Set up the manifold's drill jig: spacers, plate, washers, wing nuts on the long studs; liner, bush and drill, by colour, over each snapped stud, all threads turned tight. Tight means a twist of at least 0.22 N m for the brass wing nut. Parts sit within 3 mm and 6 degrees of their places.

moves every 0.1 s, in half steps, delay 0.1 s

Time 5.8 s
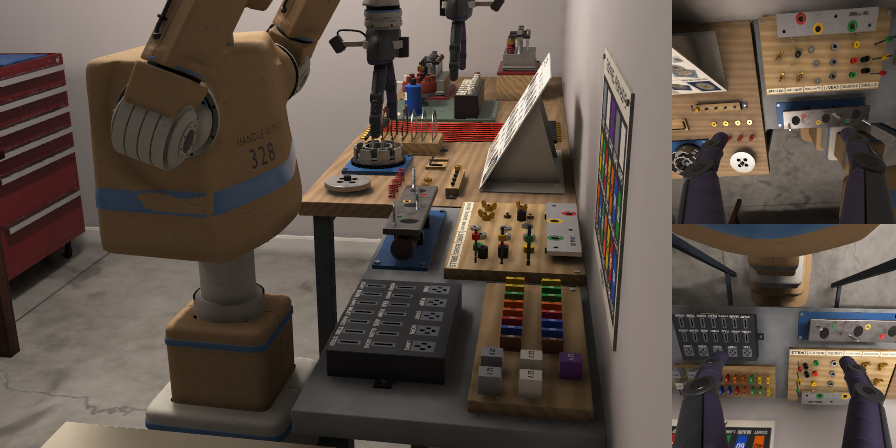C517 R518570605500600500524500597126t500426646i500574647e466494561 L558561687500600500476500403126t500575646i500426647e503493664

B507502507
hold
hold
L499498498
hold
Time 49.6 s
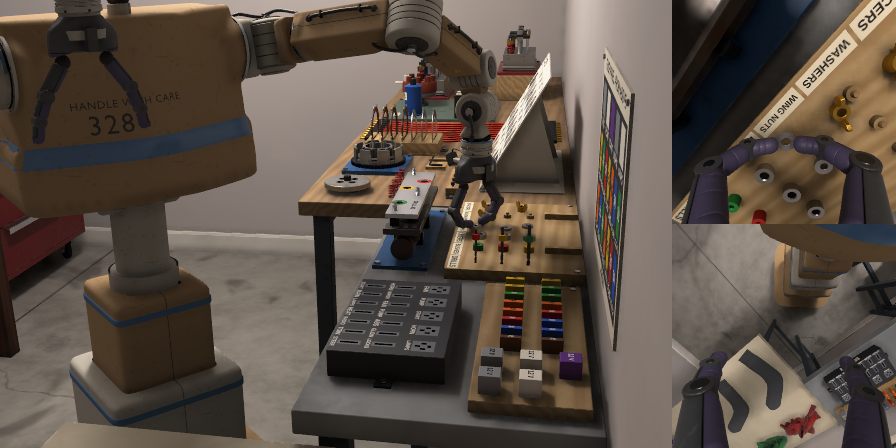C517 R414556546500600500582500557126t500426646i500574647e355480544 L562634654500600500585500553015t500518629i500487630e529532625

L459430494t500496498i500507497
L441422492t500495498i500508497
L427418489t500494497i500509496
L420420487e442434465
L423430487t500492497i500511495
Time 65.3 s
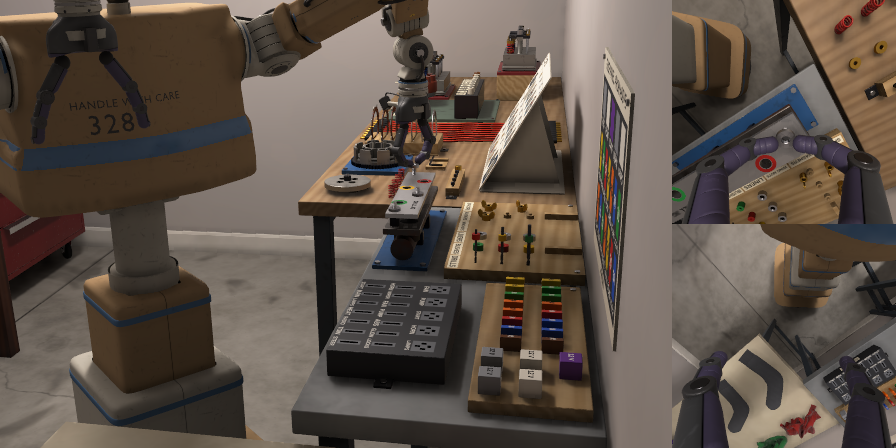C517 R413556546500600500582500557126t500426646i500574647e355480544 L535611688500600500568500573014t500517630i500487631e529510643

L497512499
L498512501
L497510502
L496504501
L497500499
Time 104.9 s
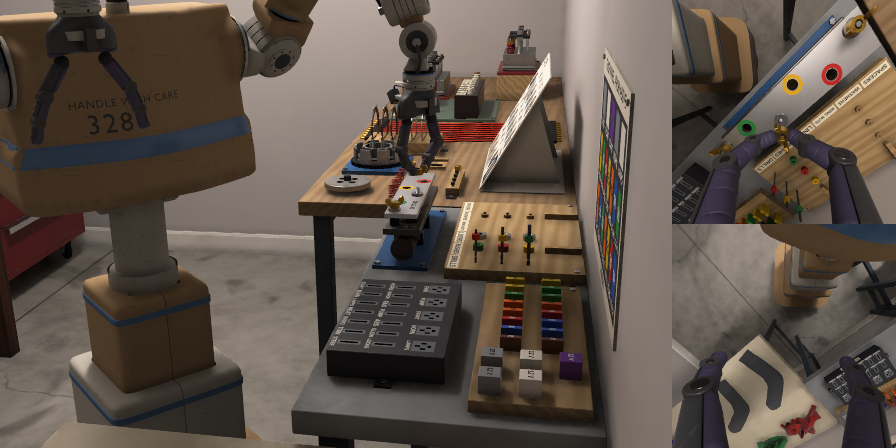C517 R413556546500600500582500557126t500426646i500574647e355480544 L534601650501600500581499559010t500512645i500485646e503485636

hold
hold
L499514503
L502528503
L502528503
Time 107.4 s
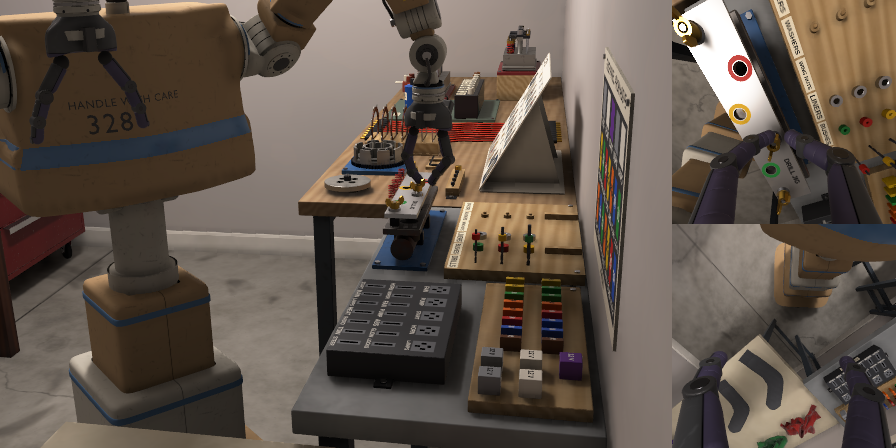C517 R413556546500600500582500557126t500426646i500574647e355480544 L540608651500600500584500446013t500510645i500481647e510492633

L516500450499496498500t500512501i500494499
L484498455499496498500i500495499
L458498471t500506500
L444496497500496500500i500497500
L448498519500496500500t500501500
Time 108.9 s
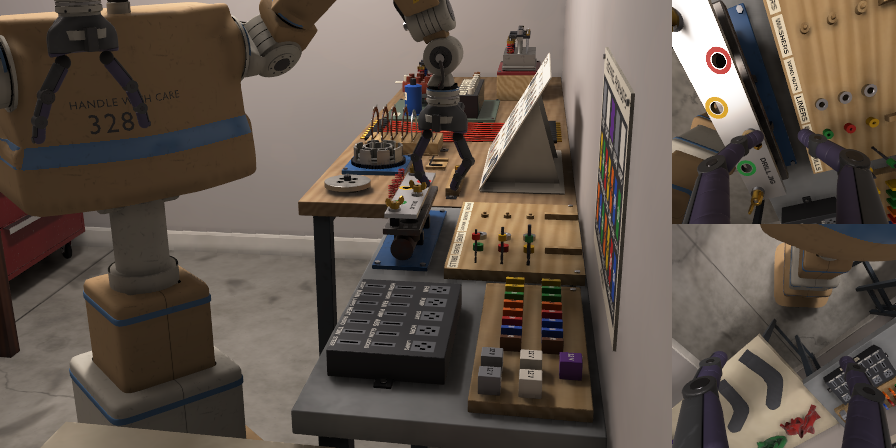C517 R414556546500600500582500557126t500426646i500574647e355480544 L544609645499600500589501454038t500524646i500470647e511493632

L444496490i500506499
L447498515500496500500i500501500
L467498537498494501500i500497501e504492519
L487498548i500495501e514494531
L511498544500496500500i500493502e519500528
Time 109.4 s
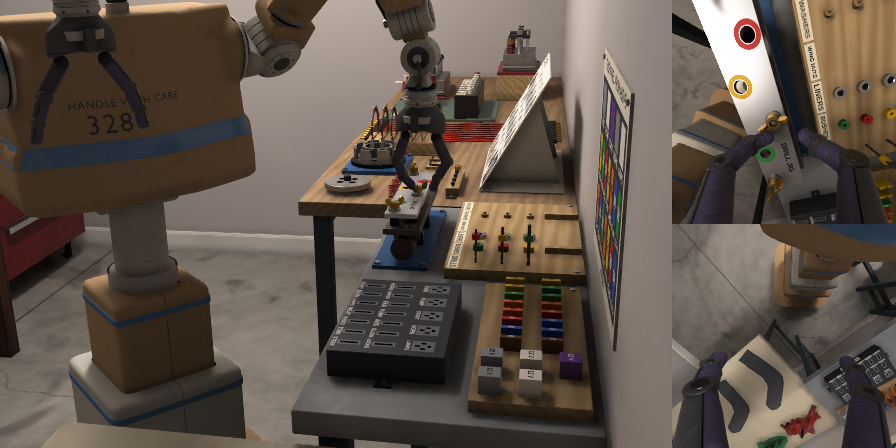C517 R413556546500600500582500557126t500426646i500574647e355480544 L535608647500600500590500457027t500524646i500480646e507491630

L529498531
L541498513502496499500i500495501
L543498495
L534498472500498500500i500502499
L520498455499498498500i500505499
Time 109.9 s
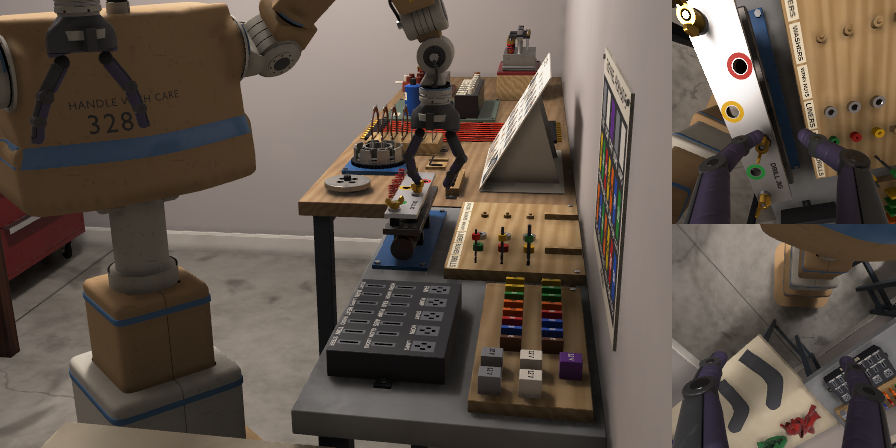C517 R413556546500600500582500557126t500426646i500574647e355480544 L543609651499600500591501460040t500524646i500468648e512492635

L490498454499496498500i500508498
L460498460i500508498
L445498484500496500500i500506499e478486489
L444498510500496500500
L462498533498494501500i500497501
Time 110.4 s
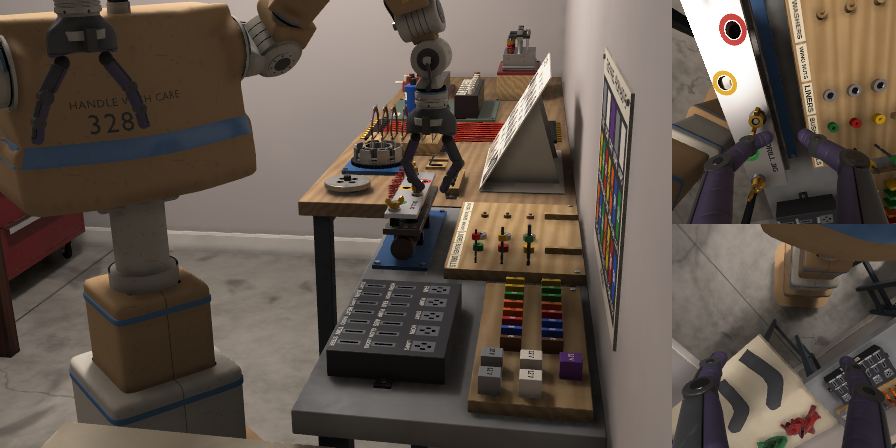C517 R413556545500600500582500557126t500426646i500574647e355480544 L538609643500600501592500462027t500524646i500481645e508492630

L486498546i500495502
L508498543500496500500i500494502
L524498535i500493502
L539496517502498499500i500495501
L545498498502496499500
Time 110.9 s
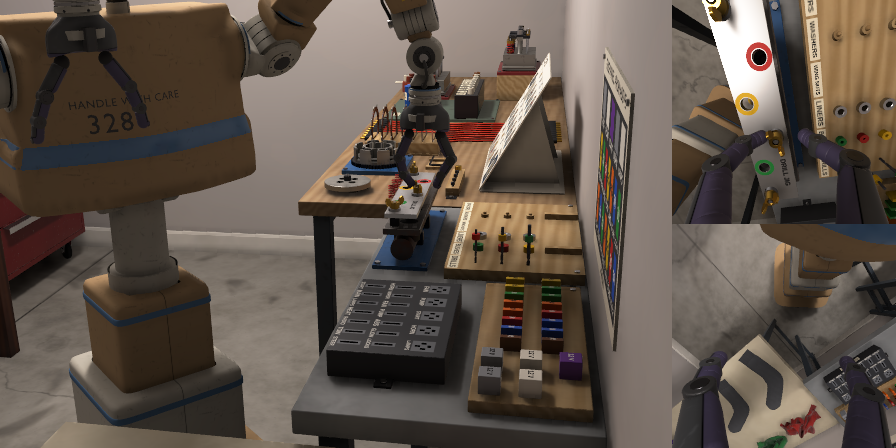C517 R413556546500600500582500557126t500426646i500574647e355480544 L538609652500600500594500465036t500524646i500472647e511491635

L538500474499496498500i500502500
L521500456499498498500i500505499
L493498454499498498500i500508499
L462498456500496500500i500508498e477492477
L448496480i500506499
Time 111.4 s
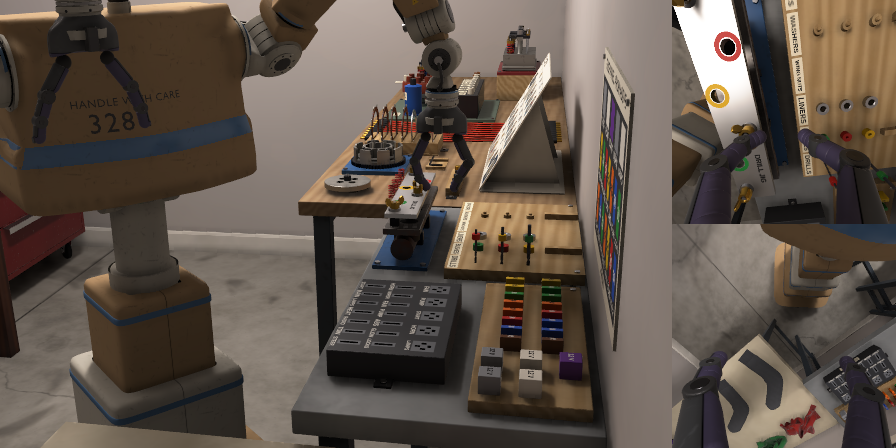C517 R414556546500600500582500557126t500426646i500574647e355480544 L544609645500600501595500468034t500524646i500474647e512493632

L446498506497496499500
L463498531497496499500i500497501
L481500542500496500500i500495501
L493500532i500494501
L497498514500498500500i500494502
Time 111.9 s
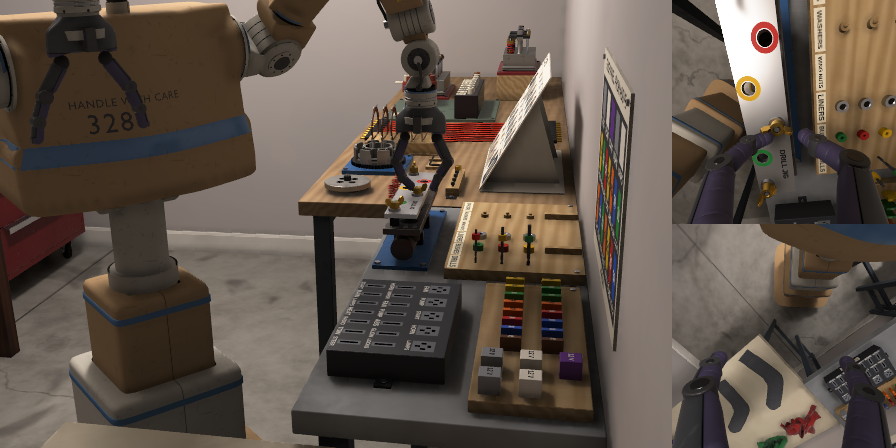C517 R413556546500600500582500557126t500426646i500574647e355480544 L535609649500600500596500471029t500524646i500479646e509491633

Li500495501
hold
L498498501500504500500t500495500i500504500
L497498502500516500500
L494500502500530500500t500495500i500505500
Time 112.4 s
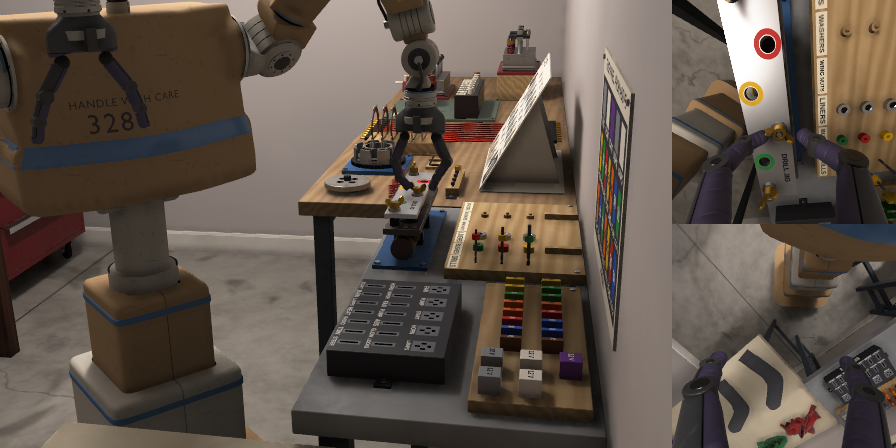C517 R413556546500600500582500557126t500426646i500574647e355480544 L535609649500600500595500469030t500522646i500475647e510491634

L492500503502536499500t500497500i500506499
L492500503500540500500t500500501i500506500
L492500503500540500500t500494498i500509497
L495500503500542500500t500482493i500524490e502500503
L497498502500564500500t500476489i500532484
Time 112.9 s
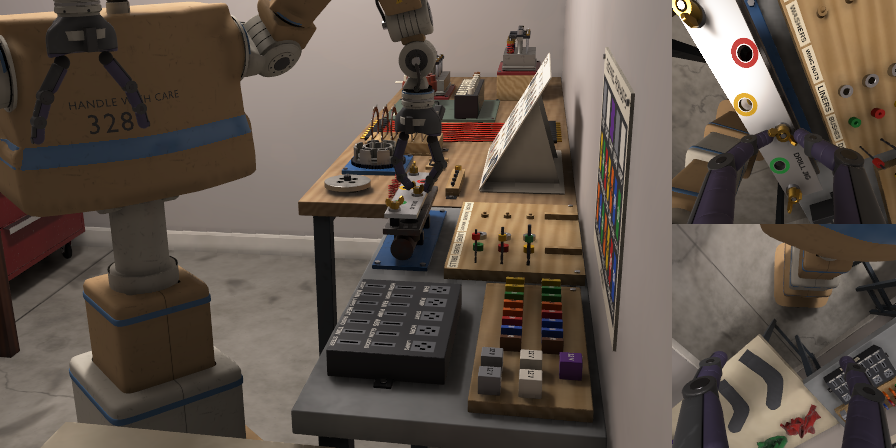C517 R413556546500600500582500557126t500426646i500574647e355480544 L534610650500600500580500440020t500518646i500482646e510491633

L497496499500586500500t500481491i500526487
L497496502500592500500t500485493i500520491
L498496501500584500500t500489496i500514495e502502499
L498496501500580500500t500492497i500510497
L498496501499578498500t500494498i500508498
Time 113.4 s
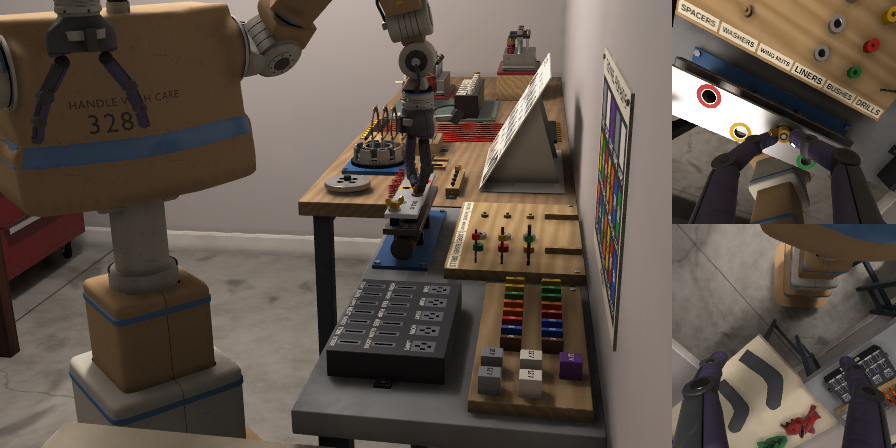C517 R413556546500600500582500557126t500426646i500574647e355480544 L534610650500600501521501402012t500514645i500486645e510492632

L498498501497576499500t500495498i500506498
L498498501500572500500t500497499i500504499
L498498501500554500500t500498499i500503499
L498498501500484500500t500498499i500502499
hold
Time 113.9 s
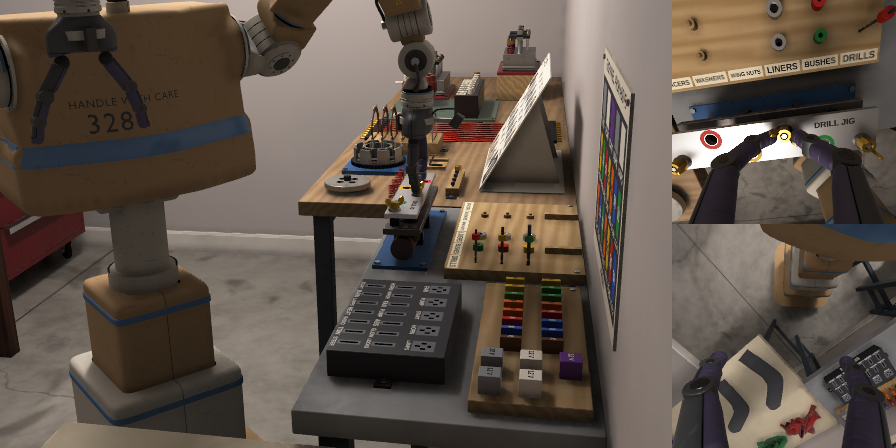C517 R413556546500600500582500557126t500426646i500574647e355480544 L534610650500600500469500405015t500516646i500485646e510492631

Lt500496500i500502500
hold
hold
L498496501500496500500t500498499
L498496501500492500500t500500499i500501499
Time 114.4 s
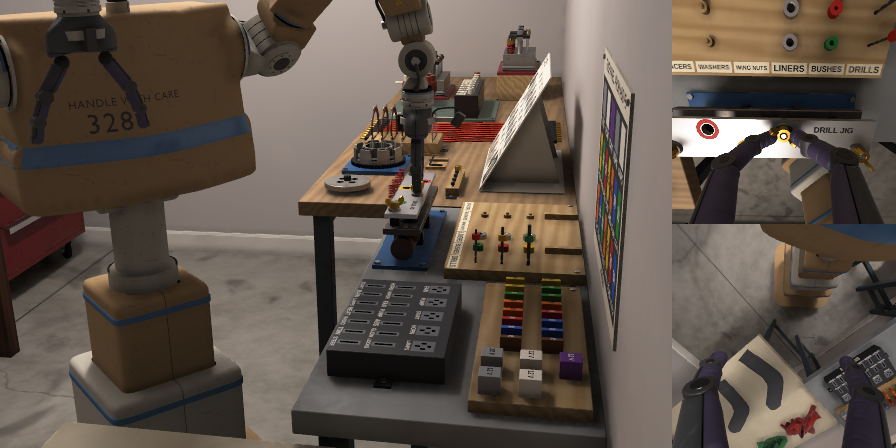C517 R413556546500600500582500557126t500426646i500574647e355480544 L534610650500600500484500401014t500515646i500485646e510492631

L498494501500492500500t500502500i500499500
L498488501499492498500t500504500i500496500
L497480502e487484509
L496472501500498500500
L497466499t500502500
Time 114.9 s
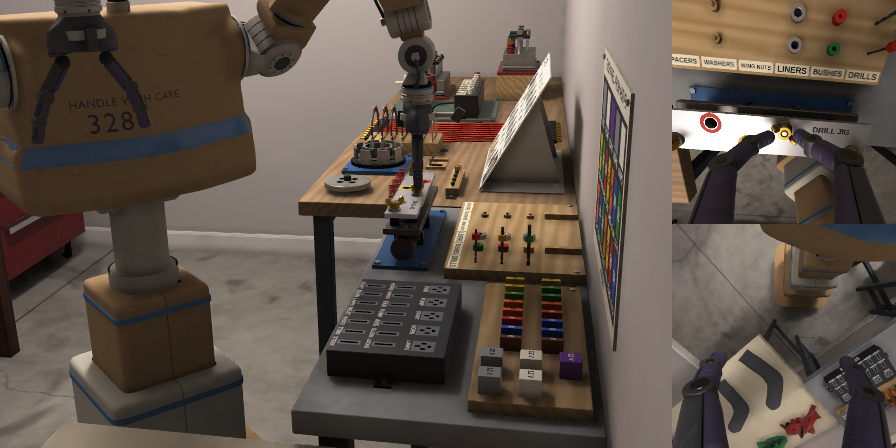C517 R414556546500600500582500557126t500426646i500574647e355480544 L534607650500600499490499401021t500519646i500481646e508491632

L497464499t500502500
L497476499i500499501
hold
hold
L497498502i500499500
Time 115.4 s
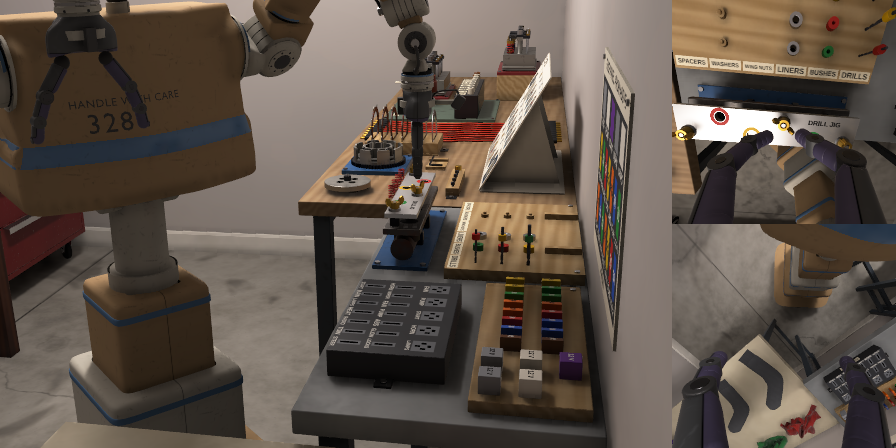C517 R413556546500600500582500557126t500426646i500574647e355480544 L534602650500600500490500400025t500521646i500480647e503487632

Lt500501500
Lt500508503i500492502
L498496501t500525505i500475504
Lt500541502i500458502
Lt500539498i500456498
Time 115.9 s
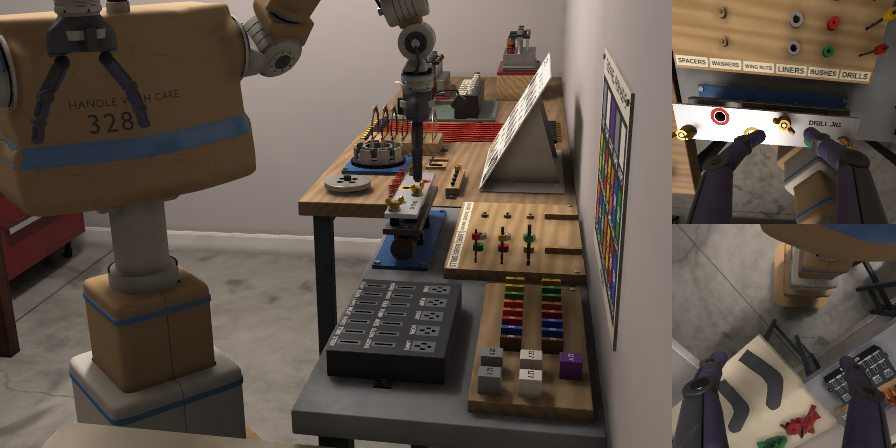C517 R413556546500600500582500557126t500426646i500574647e355480544 L534602650500600500490500401058t500538651i500464650e503487632

Lt500529495
Lt500515496i500485496
Li500495498
hold
L498498501t500494500i500505500
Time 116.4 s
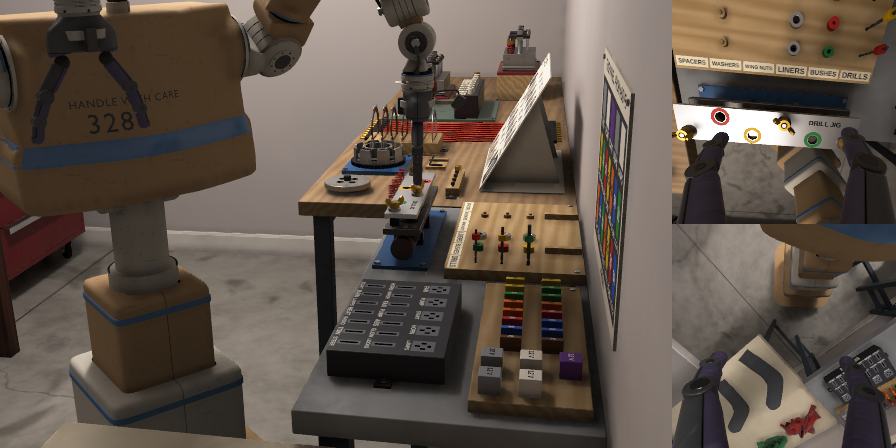C517 R413556546500600500582500557126t500426646i500574647e355480544 L534602650500600500490500401126t500575646i500426647e503487632

L506500498500494500500t500487500i500512500
L515504494500488500500t500488500
L522506492500486500500t500490499i500510499
L524506493499486498500t500493500i500510500
L529508492499482498500t500495500i500511500
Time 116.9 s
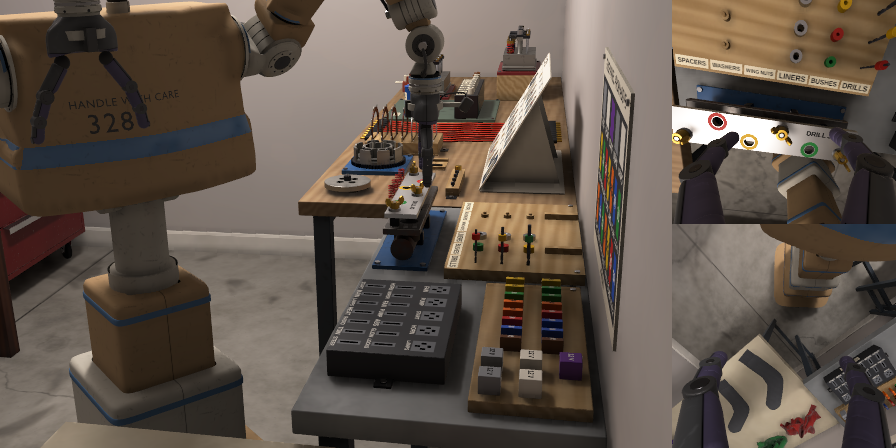C517 R413556546500600500582500557126t500426646i500574647e355480544 L538603649500600500498500400103t500560646i500441647e505488632

L533510492500478500500t500495500i500511500
L538512488500476500500t500494500i500511499
L540514487500476500500t500493500i500511494
L541516489499476498500t500492500i500512489
L538520491501476497500t500492498i500512485e528522510
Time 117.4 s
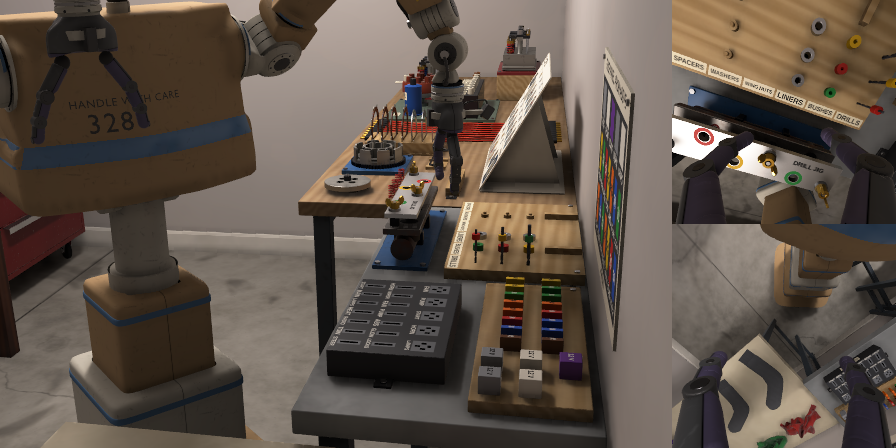C517 R414556546500600500582500557126t500426646i500574647e355480544 L548607646499600500518500402075t500550646i500459643e512493632

L536524489501474497500t500492495i500511489
L535528488499476498500t500492492i500509495
L532528490499478498500t500490489i500503499
L526530492500480500500t500489489i500503500e526538492
L520534494500482500500t500491493e523542484
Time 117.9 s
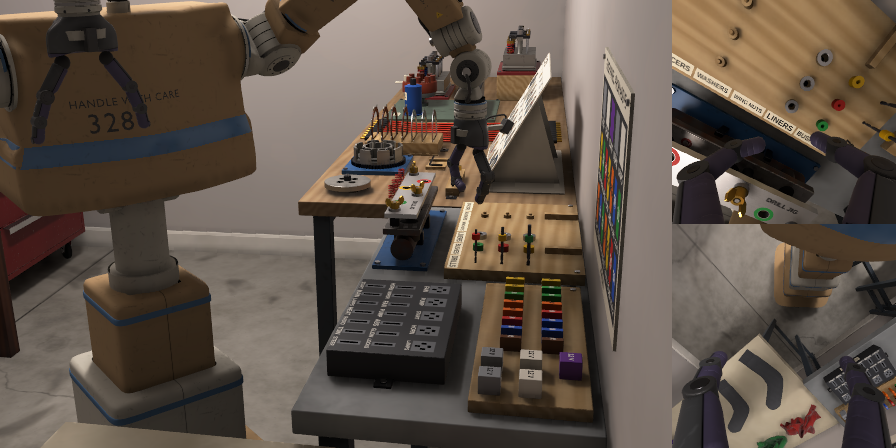C517 R414556546500600500582500557126t500426646i500574647e355480544 L558615643500600500539500408045t500535635i500473631e520500634

L514536495499486498500t500494497e520546479
L511536498501488497500t500499502i500504499e517544479
L509532499501490497500t500498502i500514494e515542480
L504528499499492498500t500499499i500499500e513538484
L502522499499494498500t500498497i500496501e509532489
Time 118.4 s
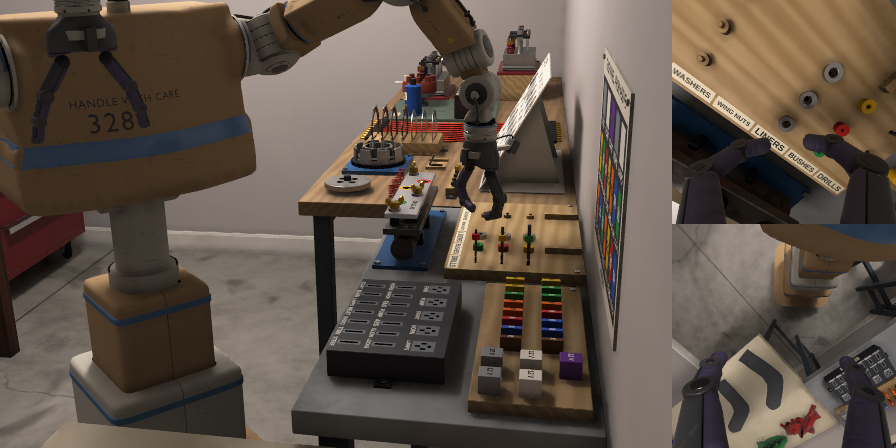C517 R413556546500600500582500557126t500426646i500574647e355480544 L562625642500600500550500413029t500527632i500482628e525511630

L499518498500496500500t500499498e507524493
L497516499i500497501e506524491
L498510501500498500500e504518492
hold
hold
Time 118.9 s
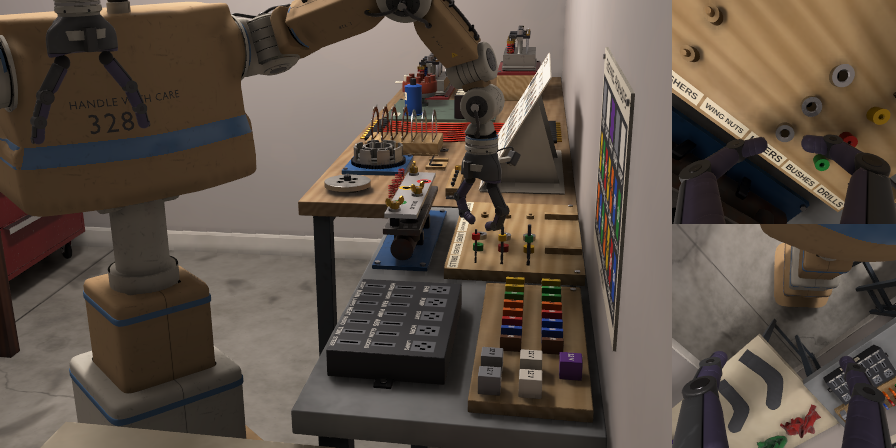C517 R414556546500600500582500557126t500426646i500574647e355480544 L562630642500600500553500415035t500526630i500475630e526518627

hold
hold
hold
L497496499
L496494498
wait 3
L498520504t500494500i500505500e507528493
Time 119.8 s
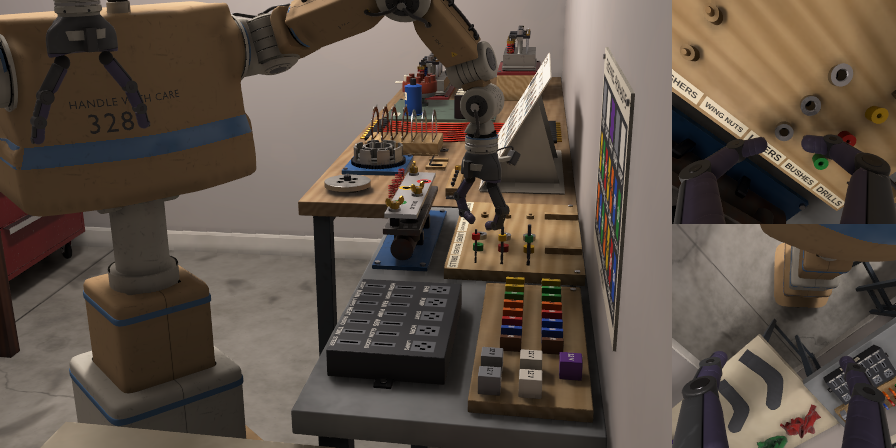C517 R413556546500600500582500557126t500426646i500574647e355480544 L562630641500600500553500415035t500526630i500475631e526518627

L498540504499498498500e512548489
L498530504i500505500e509538492
L498510501t500498500i500505500e503514498
L497498502500500500500t500498500i500505500
L496498501t500498500i500499500
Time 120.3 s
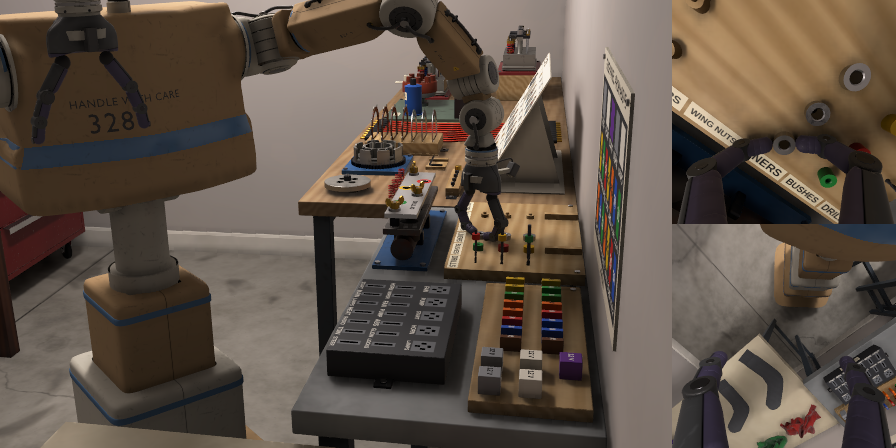C517 R413556546500600500582500557126t500426646i500574647e355480544 L562636642501600500553499415022t500520630i500481630e527524625

Lt500501500i500501500
Lt500498498i500506497
Lt500496497i500511495
L498496501t500494497i500511495
L498490501t500493497i500511495
L497482499
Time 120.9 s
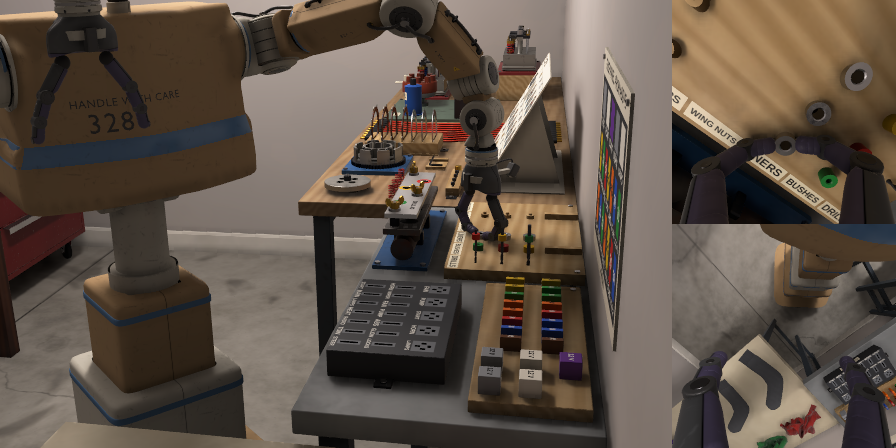C517 R414556546500600500582500557126t500426646i500574647e355480544 L562636642500600500553500415018t500519629i500485629e528524625

L497474499t500492497
L497464499
L491444501
L483426500t500494498i500510496
L459410497t500495498i500509496
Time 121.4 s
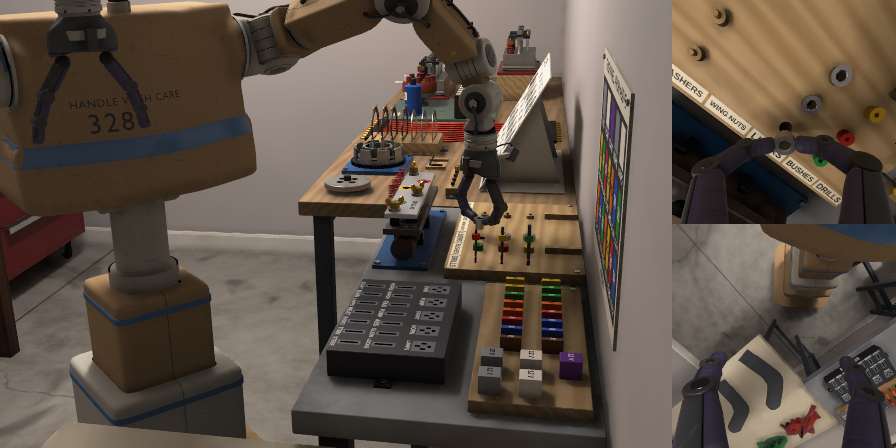C517 R414556546500600500582500557126t500426646i500574647e355480544 L561626642500600500553500415018t500518629i500484630e525518625

L432404496i500510496
L403416494t500493497i500511495e421422474
L386436493
L379458494
L383478493i500512494
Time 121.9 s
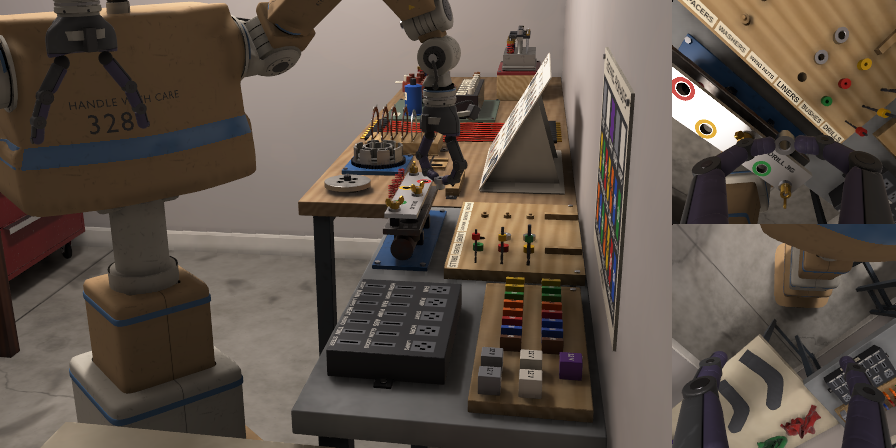C517 R413556546499600500582500557126t500426646i500574647e355480544 L540606641501600500553499415018t500518629i500484630e507499619

L412504495
L443522498
L471520500t500494497i500510495
Lt500497498i500506497
Lt500498499i500505498
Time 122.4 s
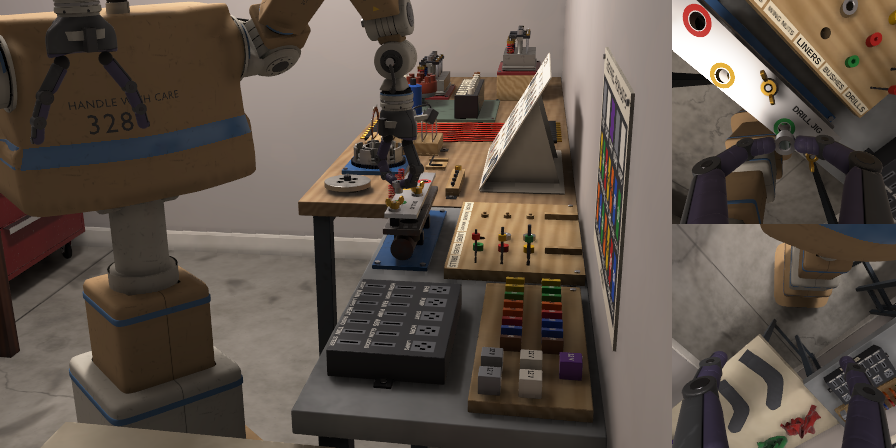C517 R413556546500600500582500557126t500426646i500574647e355480544 L524609640501600500553500415018t500518629i500484630e498497613

hold
L498498501498500501500
L498510501492500513500
L499522503484500526500
L503522505482500527500
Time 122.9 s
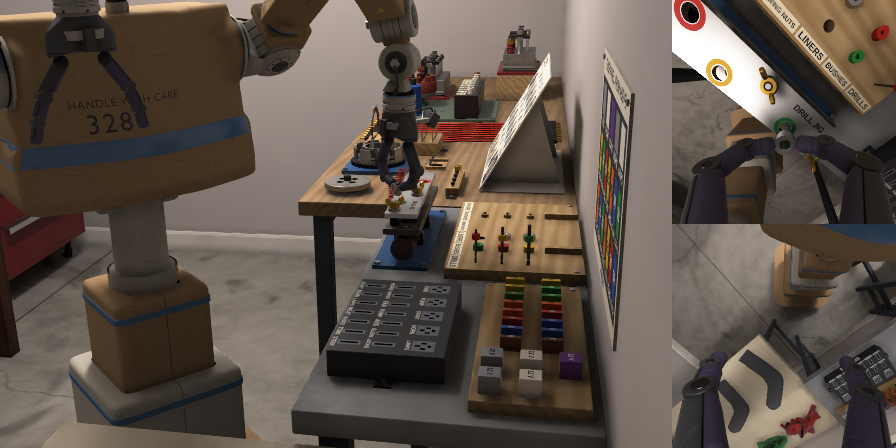C517 R413556546500600500582500557126t500426646i500574647e355480544 L523610639494600496553500415019t500519630i500484630e501498615

L505514507485500520500e558512550
L503504505491500511500e533506531
L501498502498500501500
L497498499508500490500
L493500497512500479500
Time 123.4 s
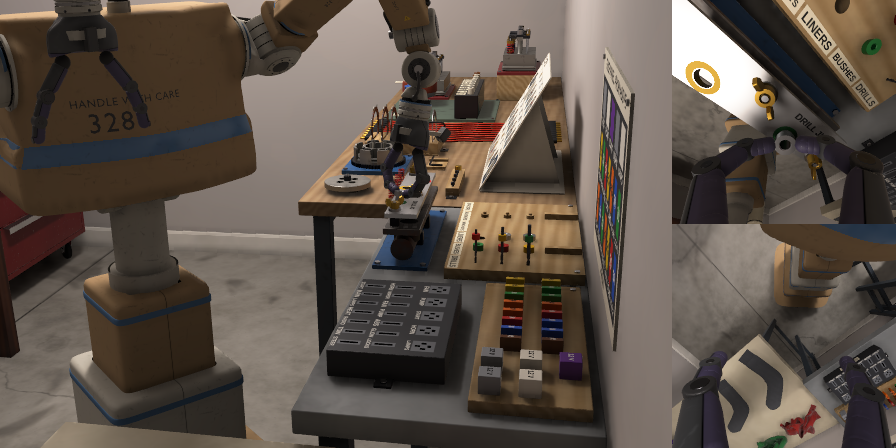C517 R413556546500600500582500557126t500426646i500574647e355480544 L524613640482598488553500415019t500519630i500484630e513500624

L492502498516500474500
L492502498516500474500
L494500499510500483500
hold
hold
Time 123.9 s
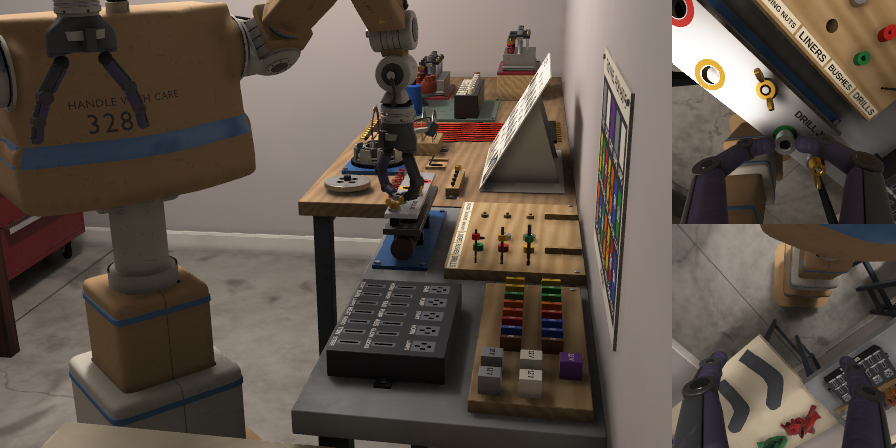C517 R413556546500600500582500557126t500426646i500574647e355480544 L524614640500600499553499415019t500519630i500484630e503501612

hold
hold
hold
L497504502
L497512502
L498510501
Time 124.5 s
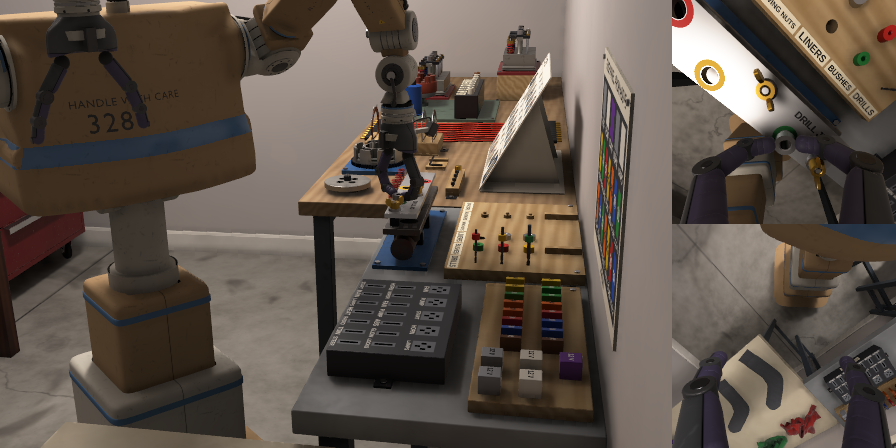C517 R413556546500600500582500557126t500426646i500574647e355480544 L524615640500600499553499415019t500519630i500484630e503502612

hold
Lt500496499
Li500506497
Lt500497499i500505498
L498496501t500499499i500502499
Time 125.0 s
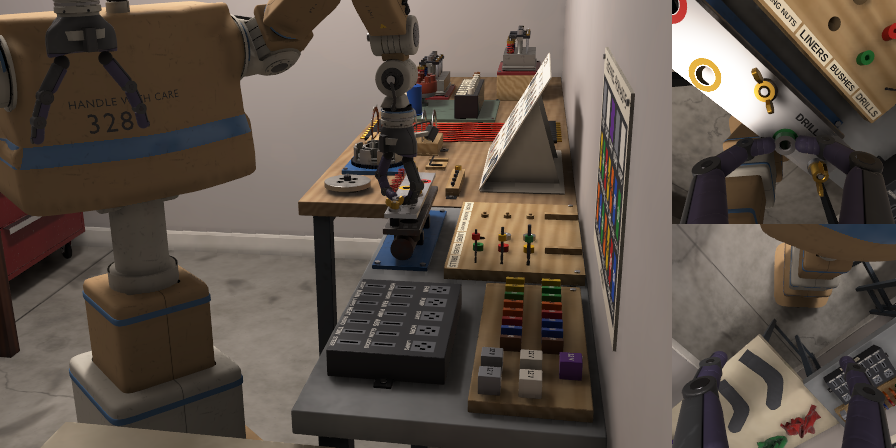C517 R413556546500600500582500557126t500426646i500574647e355480544 L524616640500600499553499415018t500519630i500484630e504503612

Lt500501500i500499500
L498494501t500503500i500497500
L498486501t500505500i500495500e491488504
L504464502t500507500i500492500e478470508
L517444503502498499500t500504500e469458514
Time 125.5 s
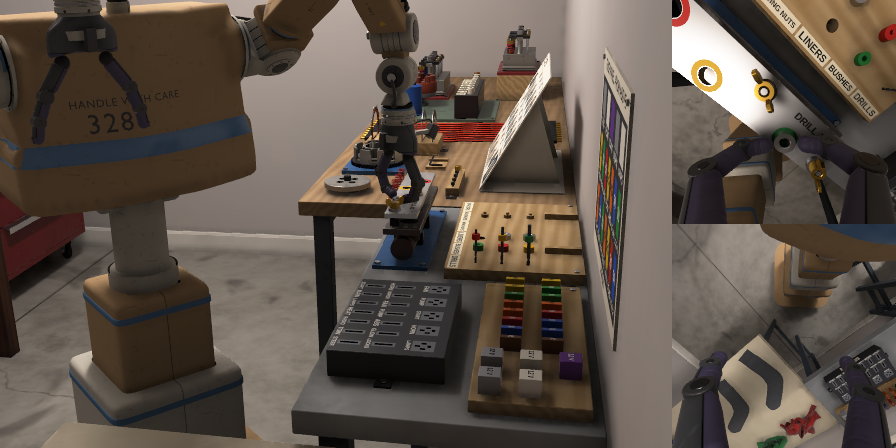C517 R413556546500600500582500557126t500426646i500574647e355480544 L524614640500600499553499415027t500524630i500480630e503502612

L553444500t500501500i500496500
L592460500500496500500
L616492500500494500500
L622524501500494500500
L622546501500494500500
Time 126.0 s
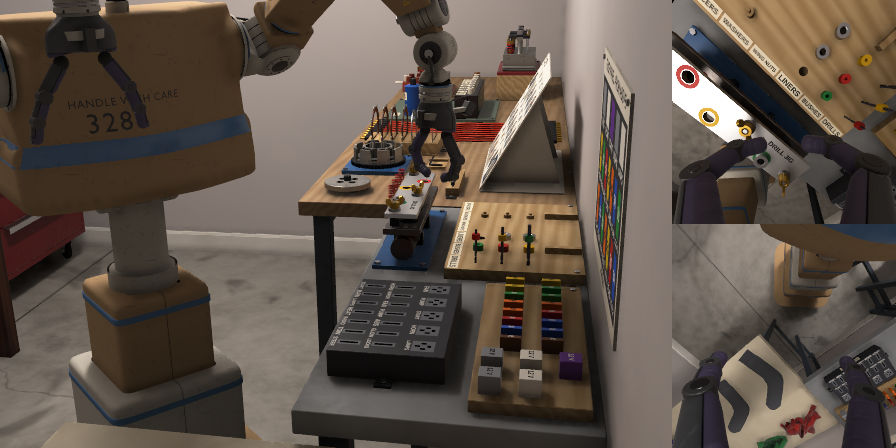C517 R413556546500600500582500557126t500426646i500574647e355480544 L544606639500600500556500417035t500526630i500475630e505497618

L615556501499494498500e586568543
L600568501499494498500e577576544
L583576501e566582539
L553574500
L524558500499498496500
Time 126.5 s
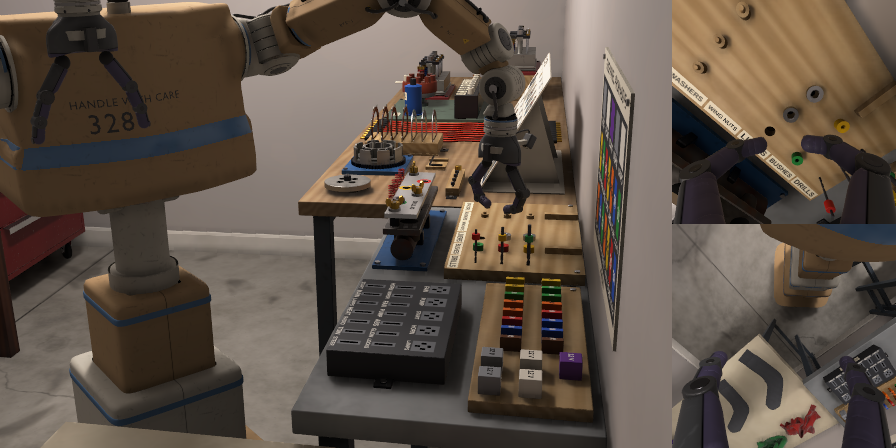C517 R414556546500600500582500557126t500426646i500574647e355480544 L571624639499600500559501420035t500526630i500475630e526516629

L506532501
hold
L497498499
hold
L497502499t500493500i500505500e502512496
